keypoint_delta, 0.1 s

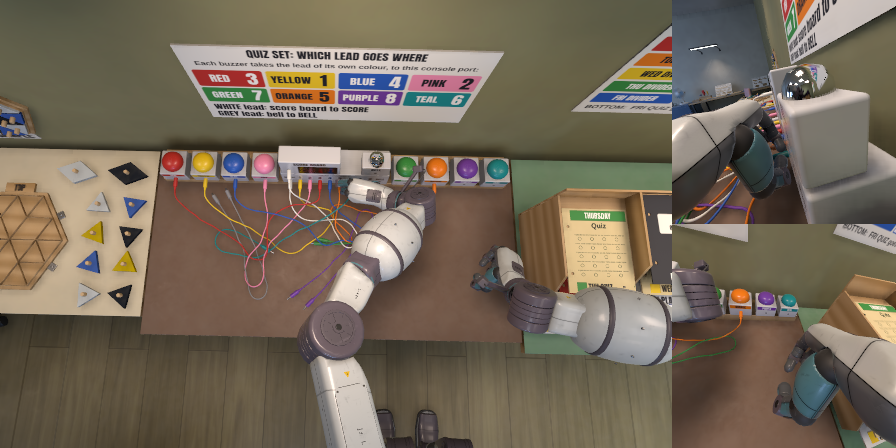R 384 1076 109, -28 96 -6, 51 20 83, 10, tips 24 37 133, 26 80 135, 9 54 92. L 48 1182 381, -35 85 40, 93 37 3, 0, tips 21 -44 133, 27 -71 137, 9 -55 79. Base. Camera 1236, 1 98 22, 100 -1 0

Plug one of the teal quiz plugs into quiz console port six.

R500500500497499497502501505t500500500i500500499m500501500 L501497498504503500496499500t500504500i500497500m500500500 B500500500
